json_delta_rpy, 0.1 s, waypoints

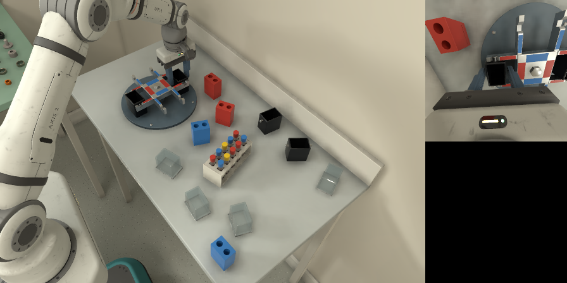R 597 353 61, 0 0 -100, -100 -9 0, 50. Base. Camera 230 -432 818, 33 52 -79, 85 -53 1

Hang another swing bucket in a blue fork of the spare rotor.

{"arm": {"position": {"x": 0.0, "y": -0.9, "z": 10.8}, "rotation": {"roll": 0.4, "pitch": 0.0, "yaw": 0.4}}}
